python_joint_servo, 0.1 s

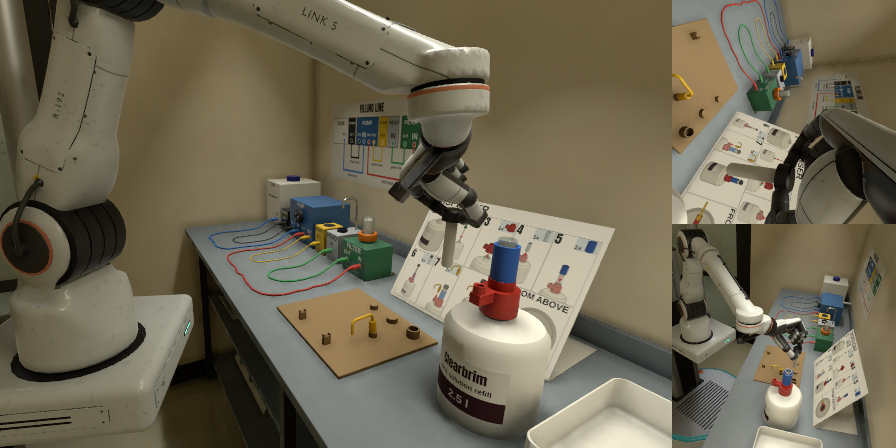R joints 18 13 101 -94 -82 39, 672 18 1041, 69 20 -70, -25 97 3, 16, tips 24 40 154, 24 92 156, 9 63 89, -14 60 80, -31 59 73. Torso joints 444. Base. Camera 353 -560 1182, 17 96 -24, 99 -17 2
arm.servo_j([0.318, 0.228, 1.766, -1.641, -1.430, 0.688])
arm.gripper.move(0.016)
arm.move_thumb(0.024, 0.040, 0.154)
arm.move_index(0.024, 0.092, 0.156)
arm.move_middle(0.009, 0.063, 0.089)
arm.move_ring(-0.014, 0.060, 0.080)
arm.move_little(-0.031, 0.059, 0.073)
torso.move(0.444)
base.move(0.000, 0.000, 0.000)

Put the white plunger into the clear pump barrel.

arm.servo_j([0.357, 0.191, 1.709, -1.656, -1.434, 0.809])
arm.gripper.move(0.001)
arm.move_thumb(0.025, 0.046, 0.152)
arm.move_index(0.025, 0.086, 0.153)
arm.move_ring(-0.014, 0.060, 0.079)
arm.move_little(-0.030, 0.059, 0.073)
